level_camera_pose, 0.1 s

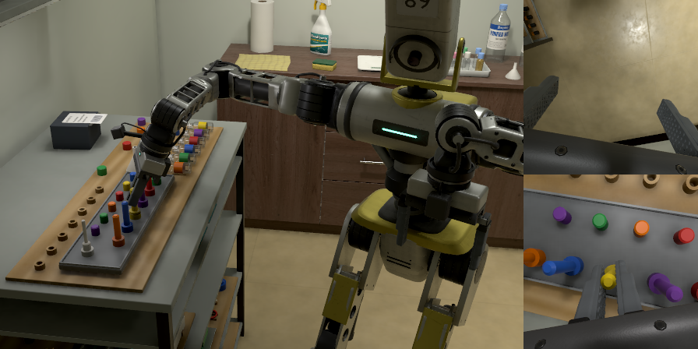R -280 663 1205, -41 90 -12, -27 0 96, 12. L 289 546 835, 0 100 0, 83 0 -56, 110. Base. Camera 1607, 0 45 90, 100 -1 0
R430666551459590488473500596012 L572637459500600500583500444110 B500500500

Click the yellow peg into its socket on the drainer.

R430670551459591489473500596000
